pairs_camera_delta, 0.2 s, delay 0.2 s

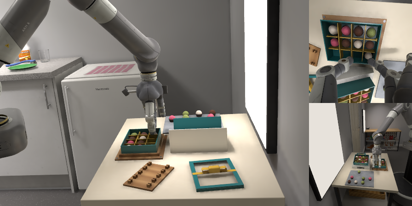R -6 86 1289, 8 97 23, 10 -24 97, 41, tips 0 -33 176, 30 125 157, 0 32 178, -30 121 160. Base. Camera 515, -9 -96 -28

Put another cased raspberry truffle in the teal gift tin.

position x=+17 y=-31 z=+47 rotation rx=+1.4 ry=-0.2 rz=+0.1 grip=-1 thumb thumb_x=+0 thumb_y=+0 thumb_z=+0 index index_x=+0 index_y=+1 index_z=-1 middle middle_x=+0 middle_y=-1 middle_z=+0 ring ring_x=+0 ring_y=+5 ring_z=-4 | base forward=+0 left=+0 turn_left=+0.0
